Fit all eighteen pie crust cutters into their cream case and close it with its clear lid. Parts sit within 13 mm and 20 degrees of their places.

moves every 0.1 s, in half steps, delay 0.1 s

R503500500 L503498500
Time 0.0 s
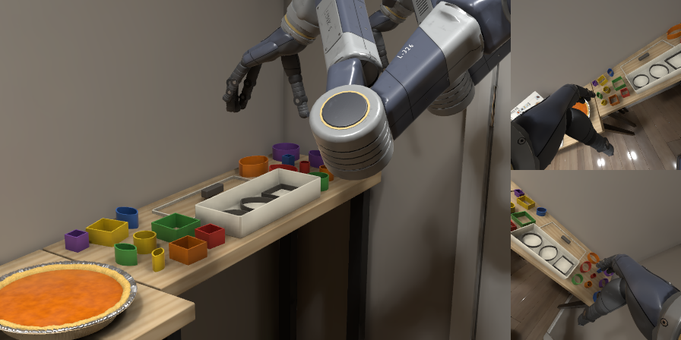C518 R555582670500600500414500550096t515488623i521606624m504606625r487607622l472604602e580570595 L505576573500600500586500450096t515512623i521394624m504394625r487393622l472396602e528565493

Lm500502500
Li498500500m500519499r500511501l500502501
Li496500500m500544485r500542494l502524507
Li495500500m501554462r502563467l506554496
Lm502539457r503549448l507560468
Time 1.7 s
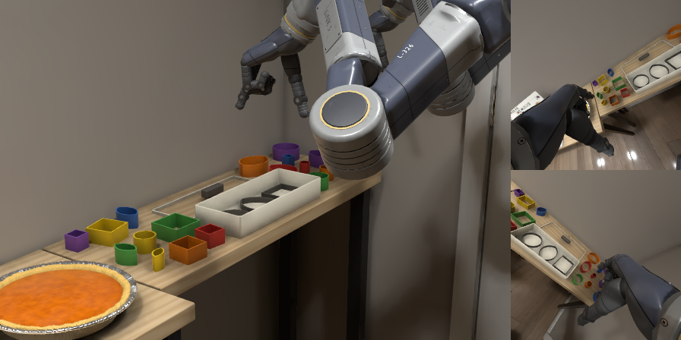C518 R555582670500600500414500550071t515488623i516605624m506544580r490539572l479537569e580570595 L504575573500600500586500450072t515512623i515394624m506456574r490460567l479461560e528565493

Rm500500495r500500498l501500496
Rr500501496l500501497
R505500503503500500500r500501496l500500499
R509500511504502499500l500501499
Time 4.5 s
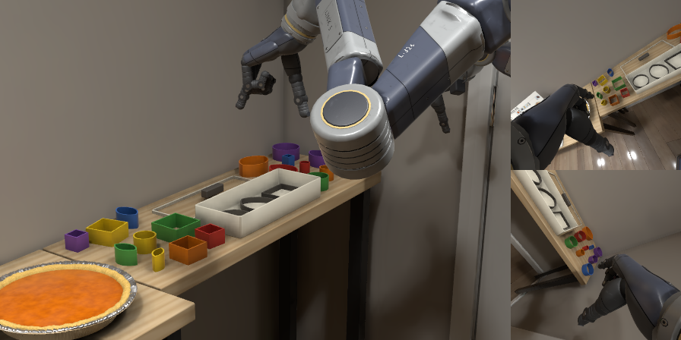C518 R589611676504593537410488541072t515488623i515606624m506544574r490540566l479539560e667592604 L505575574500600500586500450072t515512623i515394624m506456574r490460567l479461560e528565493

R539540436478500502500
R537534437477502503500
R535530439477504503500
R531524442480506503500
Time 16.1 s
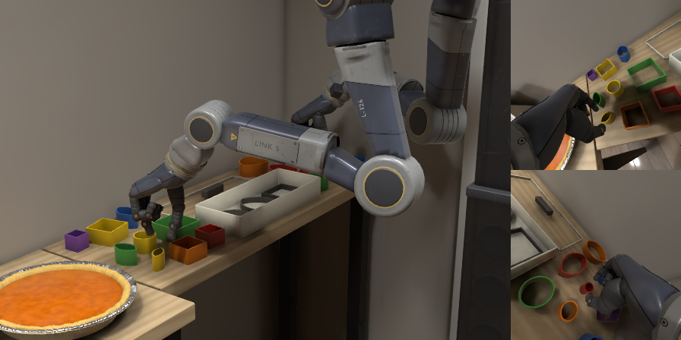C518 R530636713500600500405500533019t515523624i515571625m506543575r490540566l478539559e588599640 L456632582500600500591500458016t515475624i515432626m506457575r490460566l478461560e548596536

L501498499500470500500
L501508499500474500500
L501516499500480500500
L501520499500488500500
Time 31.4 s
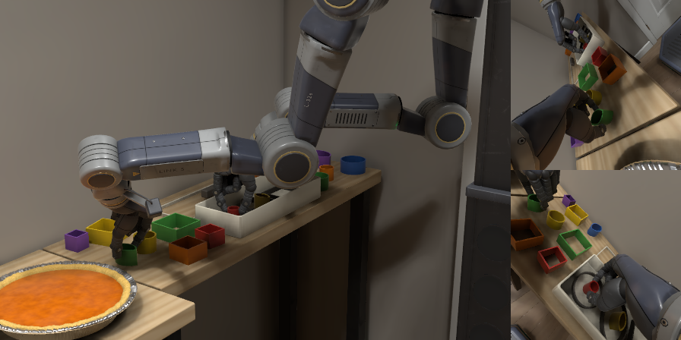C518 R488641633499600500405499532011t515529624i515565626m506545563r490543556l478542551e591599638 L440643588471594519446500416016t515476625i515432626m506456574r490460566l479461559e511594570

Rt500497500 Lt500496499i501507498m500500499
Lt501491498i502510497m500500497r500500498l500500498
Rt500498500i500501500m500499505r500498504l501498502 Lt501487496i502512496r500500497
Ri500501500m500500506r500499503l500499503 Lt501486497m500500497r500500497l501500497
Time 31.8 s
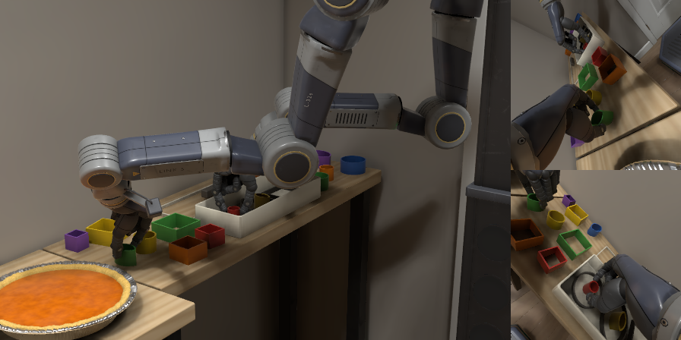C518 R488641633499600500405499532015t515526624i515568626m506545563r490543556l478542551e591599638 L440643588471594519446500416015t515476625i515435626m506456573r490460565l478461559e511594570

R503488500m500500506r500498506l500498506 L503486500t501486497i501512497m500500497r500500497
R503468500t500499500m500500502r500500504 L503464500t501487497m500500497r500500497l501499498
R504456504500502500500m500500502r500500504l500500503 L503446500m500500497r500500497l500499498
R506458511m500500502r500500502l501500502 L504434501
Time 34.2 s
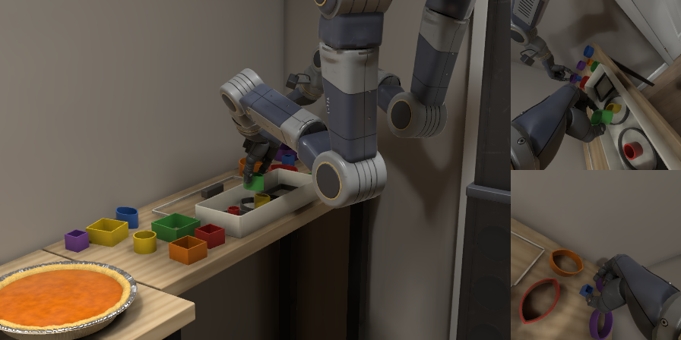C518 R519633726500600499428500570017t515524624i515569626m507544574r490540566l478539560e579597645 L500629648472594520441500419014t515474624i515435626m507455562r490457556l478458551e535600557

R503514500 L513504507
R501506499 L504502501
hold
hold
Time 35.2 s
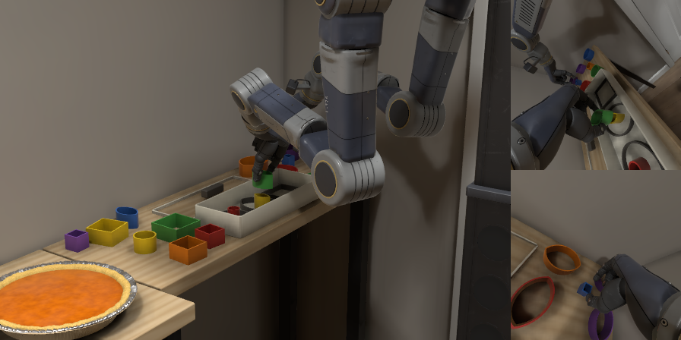C518 R520636728500600500429500571017t515524624i515569626m507544574r490540566l478539560e579597646 L503629651472594520440500420014t515474624i515435626m507455562r490457556l478458551e535600558

R500498497 L500500497
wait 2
R501500499 L501506499503500500500
R500502497 L501512499
R500504497 L501516499
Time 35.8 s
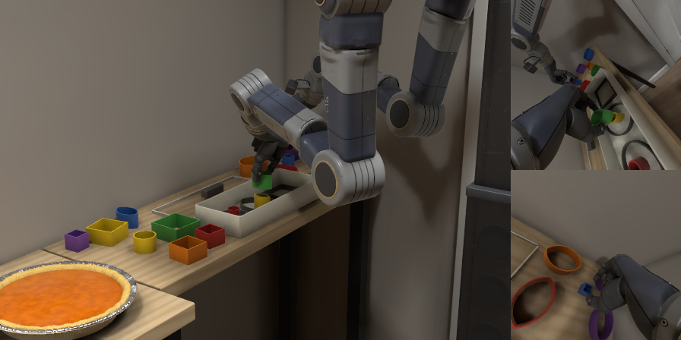C518 R520636728500600500429500571017t515524624i515569626m507544574r490540566l478539560e579597645 L503630651472594521440500420014t515474624i515435626m507455562r490457556l478458551e535600557

R500506497 L501518499
R500506500 L500520497
R500508500 L500518497
R500516497 L500522497
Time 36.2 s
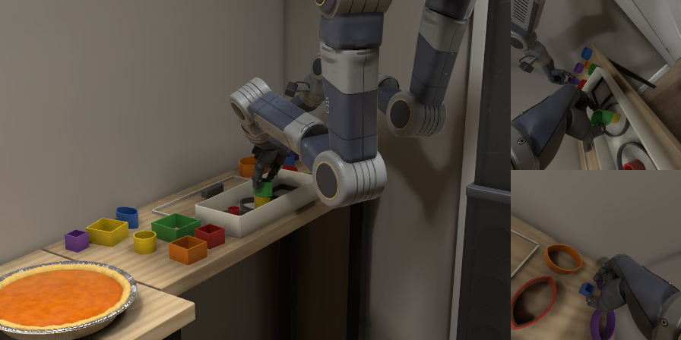C518 R519638728500600500429500571017t515524624i515569626m507544574r490540566l478539560e579597645 L503634652472594521440501420014t515474624i515435626m507455562r490457556l478458551e535600556

R501524496 L500526500500502500500
R501520499 L500524500
R501512499 L500520500
R501504499 L500516497
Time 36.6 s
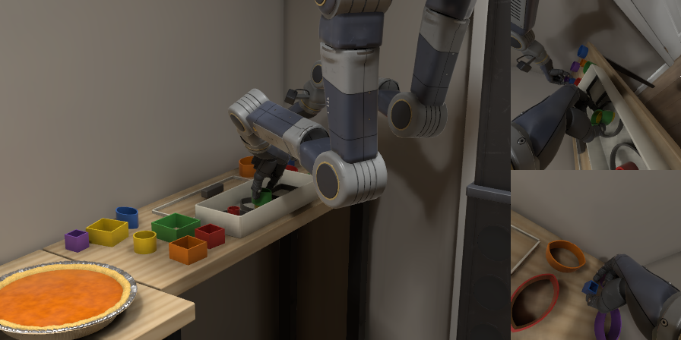C518 R519642727501600500429501571017t515524624i515569626m507544574r490540566l478539560e580598645 L502639652473594521440501420014t515474624i515435626m507455562r490457556l478458551e535600556

L500508497
L501502499
L501500499
hold
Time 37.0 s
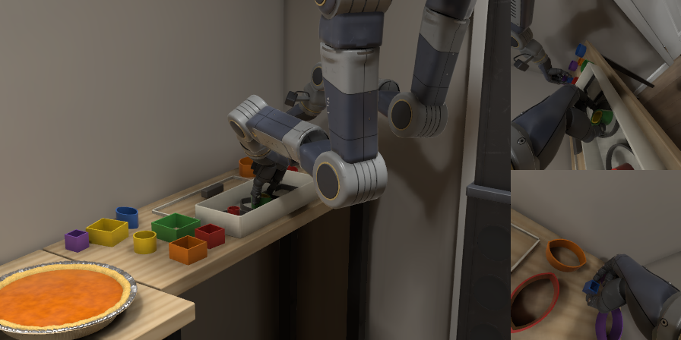C518 R519643728500600500429500571017t515524624i515569626m507544574r490540566l478539560e580598645 L502642652473594521440501420014t515474624i515435626m507455562r490457556l478458550e536600556

hold
Rt500504500i500494500 Lt500494499i501507499
Lt500499500i500501500
Rt500504500i500494500 Lt500502500i500499500
Rt500503500i501494500 Lt500503500i500497500
Rt500503500i501494500 Lt500504500i500496500
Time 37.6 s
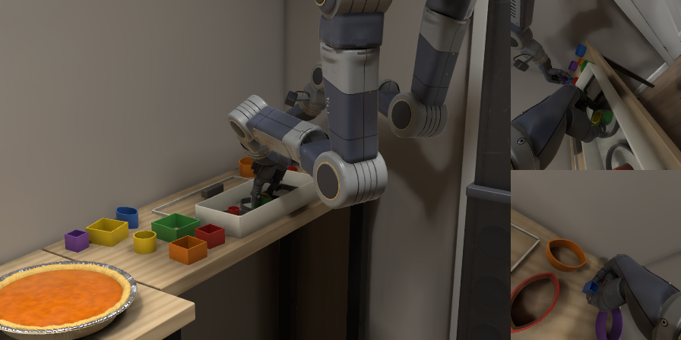C518 R519643728500600500429500571011t515528624i515564626m507544574r490540566l478539560e580598645 L502642652473594521440501420017t515476625i515433626m507455562r490457556l478458551e536600556

Ri500496499 Lt500505500i500493500m500501503r500501502l500501501
Rt501507498i501493497m500500498r500501498l501500498 Lt500502500i500495499m500501507r500503503l501502505
Rt501512497i502489496m500500497r500500497 Li500498499m500502507r500502506l500501504
Rm500500497r500500497l501500497 Lt500499500m500500506r500501504l501502504
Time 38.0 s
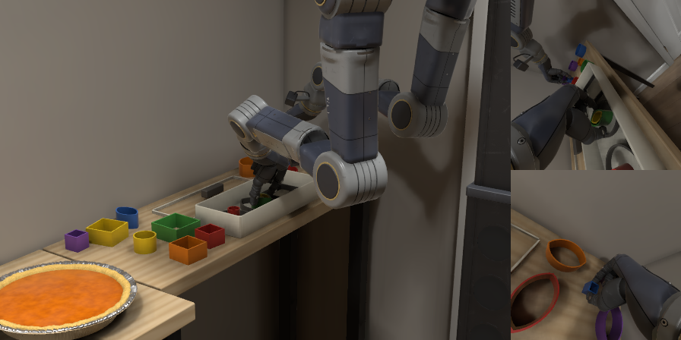C518 R519643728500600500429500571010t515528624i515561626m507544574r490540565l479539559e580598645 L502642652473594521440501420024t515480625i515427626m507456566r490459558l478460552e536600556

Rt501512497i502489497m500500497r500500497 Lm500500505l501501504
R500486497m500500497r500500497l501500498 L501488499r500500502l501501504
R500466497m500500497r500500497l500500498 L501468499r500500502l500500503
R500446497501498501500 L497454497r500500502
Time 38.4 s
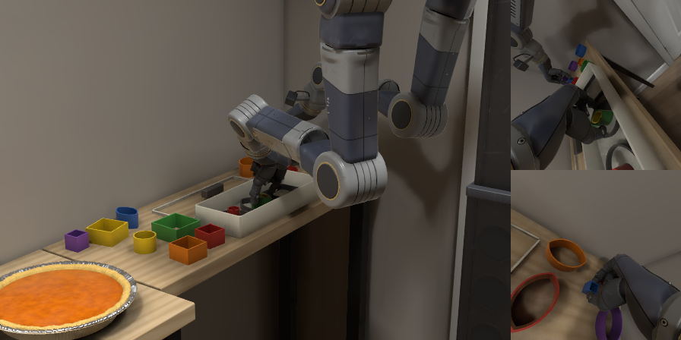C518 R519642727500600500429500571009t515529624i516561626m507544570r490540562l479539556e580598645 L502641652473594521440501420023t515479625i515427625m507457573r490460562l479461558e536600556

R501434496i501488496m500500497r500500497l500500498 L492454494r500500502
R500442486 L472466491500502500500r500500502
R499466465499498499500m500500497r500501498l500501498 L442484484500504500500m500499501e496498535
R496486442499494499500 L418496480500504500500
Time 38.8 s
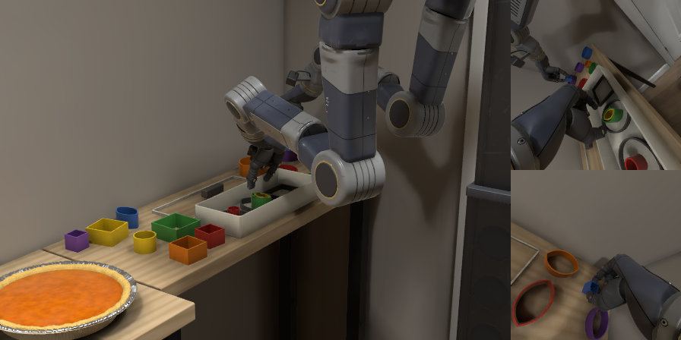C518 R519630726500600501429499570009t515529624i516561626m507544566r490540558l479539553e579597645 L499632651473594522439501421023t515479625i515427625m507457573r490460565l478461559e535600558

R493494428500494500500m500501498r499501499l500501499 L408500475500506500500
R495498421500494500500 L401500474500504500500
R495500418m500501498r500501499l500501499 L401500474500504500500
R493500419499496501500 L401498474499504501500
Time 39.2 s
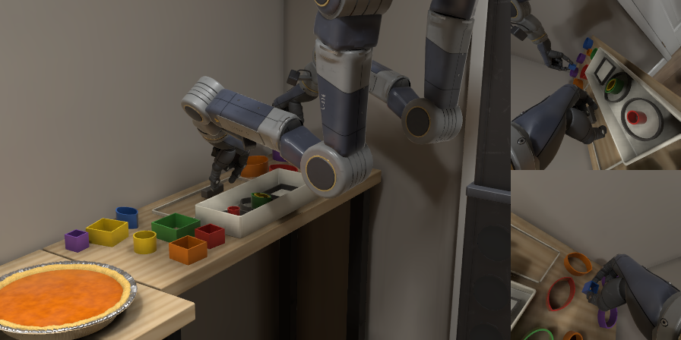C518 R518628712500600500426500567009t515529624i516561626m507545564r490541557l478541552e588599640 L480632646474594523436501423023t515479625i515427625m507456574r490460566l479461559e531598568

R495500421499494501500 L401498474499504501500
R495500421500494500500t502512497r500501499 L401498474500504500500
R493498419499494499500 L401498474500504500500
R493498419499494499500 L405498475499504501500
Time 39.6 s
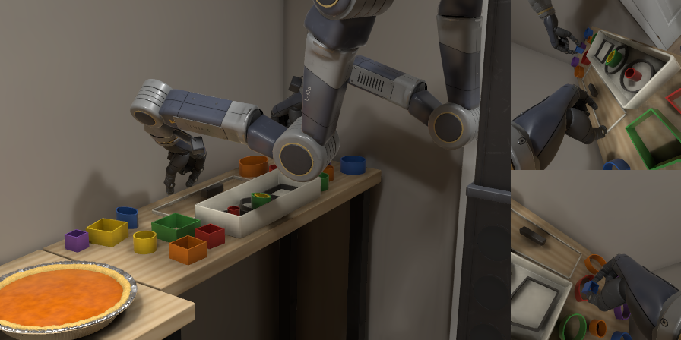C518 R517628695500600500424500565009t515529624i516561626m507545562r490542556l478541551e599600636 L458632640475594524434501425023t515479625i515427625m507456574r490460566l479461559e518594579

R495500421500494500500 L411498475499504501500
R498500426500494500500 L427502480499504501500
R498500435 L448510484499504501500
R497502452499496499500 L469518491
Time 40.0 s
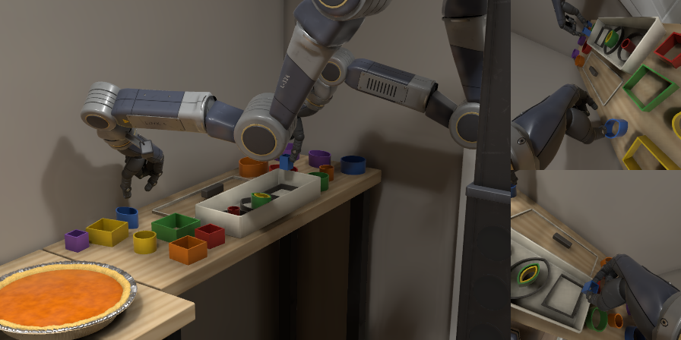C518 R516628678500600501421500561009t516529624i516561626m507545562r490542556l478541551e608599636 L438632635476594524431501427023t515479625i515427625m507456574r490460566l479461559e502586583

R500504472 L487520496
R500504486499498501500 L500514500
L503506500
hold
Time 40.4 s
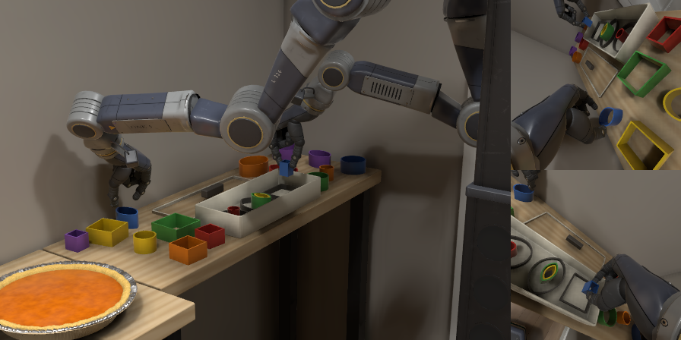C518 R515629671500600500420500560009t516529624i516561626m507545562r490542556l478541551e610599637 L434636634476594524430500428023t515479625i515427625m507456574r490460566l479461559e497583583

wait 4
R503500500 L503498500
hold
R503500500 L503498500
hold
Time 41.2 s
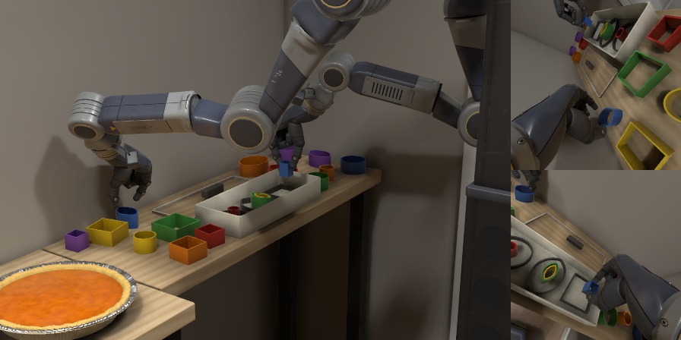C518 R515629671500600500420500560009t516529624i516561626m507545562r490542556l478541551e610599637 L434636634475594524431500428023t515479625i515427625m507456574r490460566l479461559e498583583

hold
R501506501501500499500 L501500499t500505500i500496500
R500512503 L501502499
R500516503 L501504499500502500500
R501516501 L501504499
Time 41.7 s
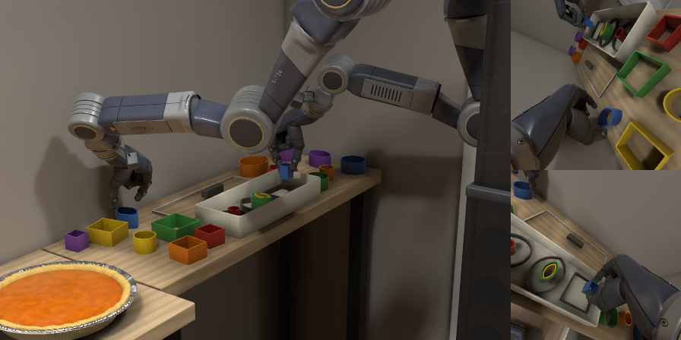C518 R515631671501600500420501560009t516529624i516561626m507545562r490542556l478541551e610599637 L434637634476594524430500428029t515483625i515423625m507456574r490460566l479461559e497583583

R501518499 L501506499
R501518499 L501508499
R501522499500498500500 L501516499
R501526499 L501522499
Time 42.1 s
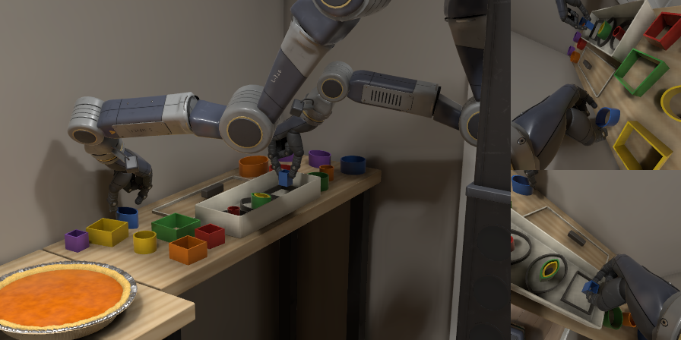C518 R515635671501600500420501559009t516529624i516561626m507545562r490542556l478541551e611598637 L434639634476594524430500429030t515484625i515423625m507456574r490460566l479461559e497583583

R501524499 L503520500
R503522500 L503512500
R503514500
R501508499 L503500497
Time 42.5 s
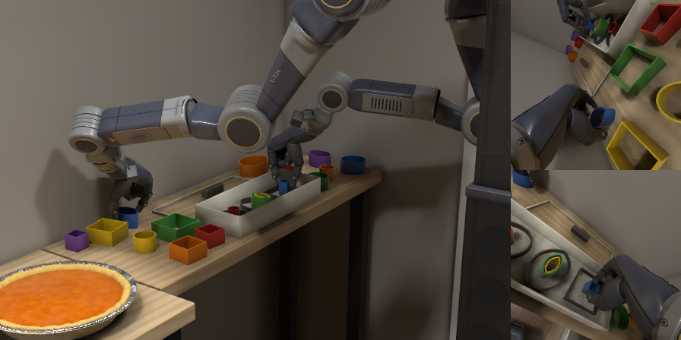C518 R515641672501600500419501559009t516529624i516561626m507545562r490542556l478541551e612598637 L434643634476594524430500429030t515484625i515423625m507456574r490460566l479461559e496583583

hold
R501500499
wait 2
Rt500506499i500495499 Lt500493500i500505500
Rt500499500i500499500
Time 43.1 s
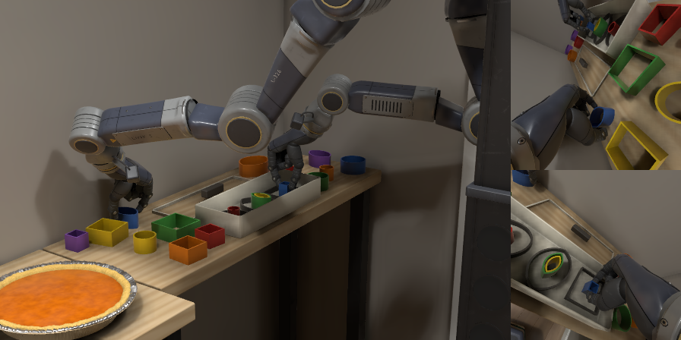C518 R515641671501600500419501559009t516529624i516561626m507545562r490542556l478541551e612598637 L434643634476594524430500429029t515484625i515423625m507456574r490460566l479461559e496583582

Rt500498500i500501500 Lt500494500i500505500
Rt500497500i500502500 Lt500495500i500505500
Rt500497500i500504500 Lt501497499i501504499
Rt500495500i500508500m500500502r500499502l500499501 Lt500493498i501507498m500500498r500499498l500499498
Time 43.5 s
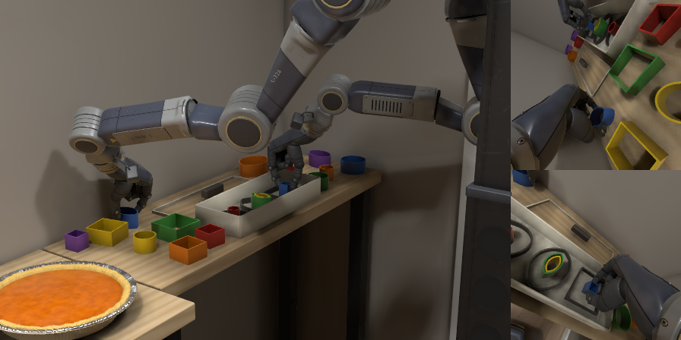C518 R515641671501600500419501559013t516526624i515563626m507545562r490542556l478541551e612598637 L434643634476594524430500429021t515478625i515427626m507456574r490460566l479461559e496583582

Rt500498500i500506500m500497504r500497503l500499504 Lt501488497i502511497m500500497r500500497l501500497
Rm500498508r500499506l500499503 Lm500500497r500500497l501499497
Rm499498508r500499504l501499505 Lt501489498i501510499m500500497r500500497l501499497
Rm499500506r500500503l501499504 Lm500500497r500500497
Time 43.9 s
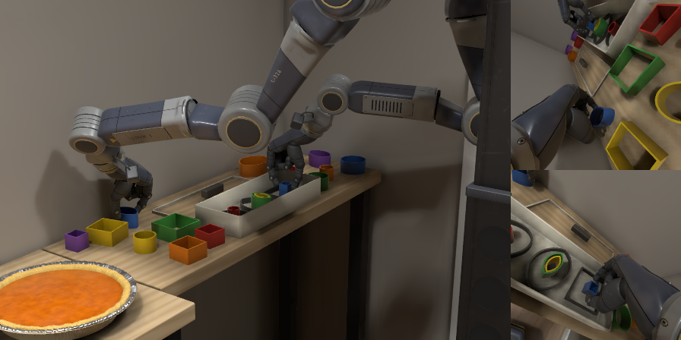C518 R515641671501600500419501559018t516523624i515570626m507543569r490540561l478540555e612598637 L434643634476594524430500429020t515477624i516428625m507456571r490460563l479460556e496583582

R501488499m500501503r500500502l501499504 L503486500m500500497r500500497l500500498
R501468499m500501502r500500502l500500502 L503464500e504496510
R503456503t499500500r500500502 L503446500i501511498m500500497r500499497l500500498e506496511
R506458509r500500502l500500501 L504436499e504498510
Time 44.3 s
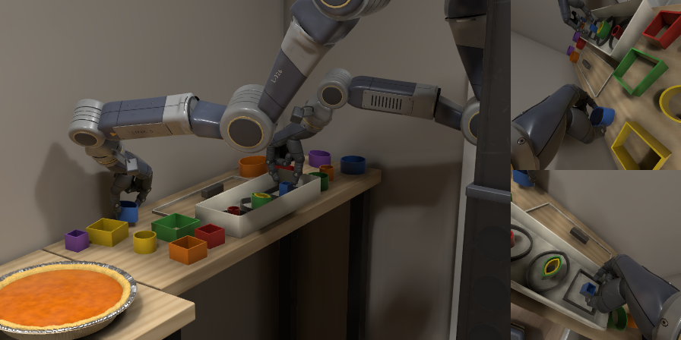C518 R515637671501600500419501559018t516523624i515570626m506543573r490540564l479539559e612598637 L434638634476594524430500429020t515477624i515428625m507456568r490460559l479460554e497583583

R514470526500496500500m500500501r500500502 L520444503m500500497l500499498
R525484548500492500500 L544466510500498500500
R536494565500492500500 L569486516500496500500m500499497r500499499
R545500574500492500500 L588494520500494500500
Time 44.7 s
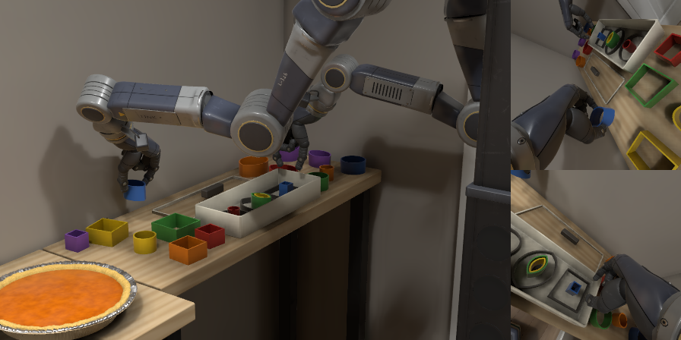C518 R518632679501600500417501556018t515523624i515570626m506543574r490540566l479539560e610598636 L440629636475594524431500428020t515477624i515428625m507456564r490459557l478459552e502585585

R552500572501490501500 L595498522500494500500
R558500567501490501500 L597500522501494499500r499499499l500499499
R560500561500490500500 L596500520501496499500
R562498554500490500500 L595500522500496500500
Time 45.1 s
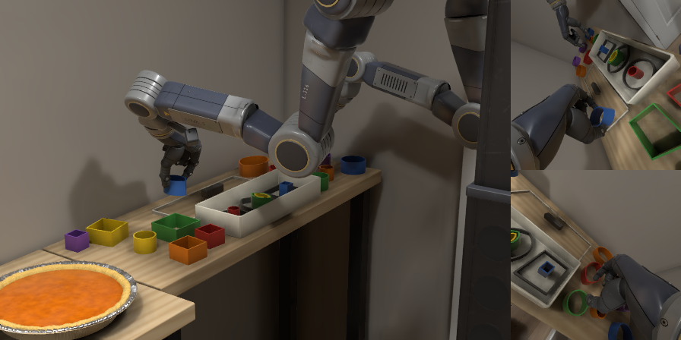C518 R530632695500600500414500550018t515523624i515570626m506543574r490540566l479539560e609598633 L461628641474594523434500425021t515477624i515428625m507455563r490458556l478458551e518593580

R553502543501492501500 L595500522500494500500
R541512530500494500500 L595500522501494499500
R528518517500496500500 L595500522501496499500
R514520506 L596500520500496500500
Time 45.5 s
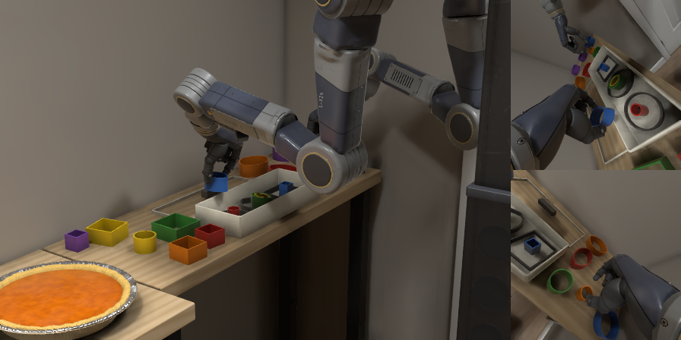C518 R540634704500600500411500545018t515523624i515570626m506543574r490540566l479539560e606599632 L481628646473594522437500422021t515477624i515428625m507455563r490458556l478458551e530598570

R504516499 L588500517500494500500
R500506497 L575500516
L555502513501496499500
L534504506
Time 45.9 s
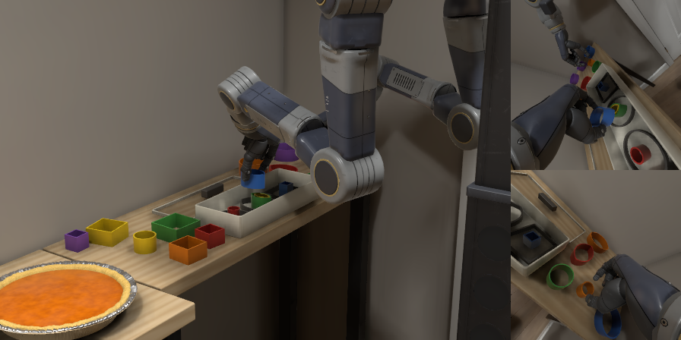C518 R541636704500600500411500545018t515523624i515570626m506543574r490540566l479539560e607599631 L499628651473594521440500420021t515477624i515428625m507455563r490458556l478458551e535599561

L516504502
L506502500
hold
hold
hold
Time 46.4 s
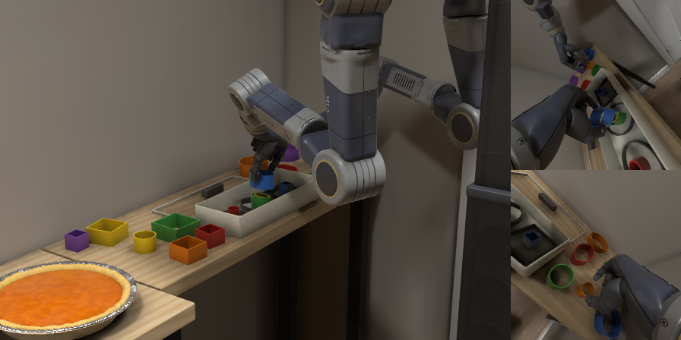C518 R541636704500600500411500545018t515523624i515570626m506543574r490540566l479539560e607599631 L502629652473594521441500420021t515477624i515428625m507455563r490458556l478458551e535600559

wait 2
L499500496
hold
R500498497
L501498499
hold
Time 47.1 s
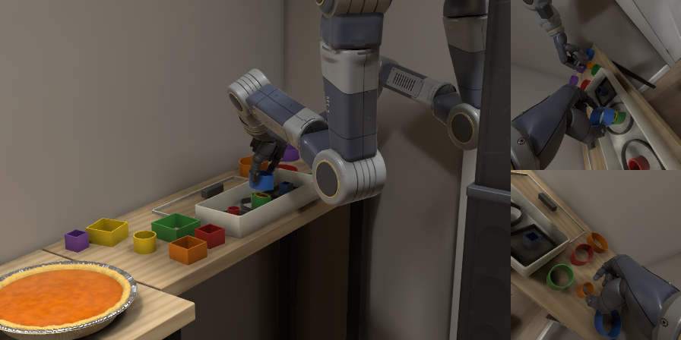C518 R541636704500600500411500545018t515523624i515570626m506543574r490540566l479539560e607599631 L502629651473594520441500420021t515477624i515428625m507455563r490458556l478458551e535600558

R501500499t500495500i499505499 L501502499
R501502499 L500510497501498501500
R501504499i500504500 L500516497
R500504497500498500500 L500516497503500500500
R500506497 L501516499
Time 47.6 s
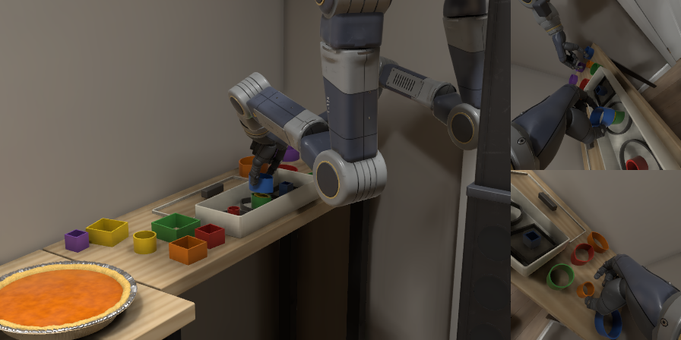C518 R541637704500600500411500545025t515519624i515575625m506543574r490540566l479539560e607599631 L502631651472594521441500419021t515477624i515428625m507455563r490458556l478458551e536600557

R500506497 L500518497
R500512497 L501520499
R501520499 L500524500
R501522499e510500504 L500524500
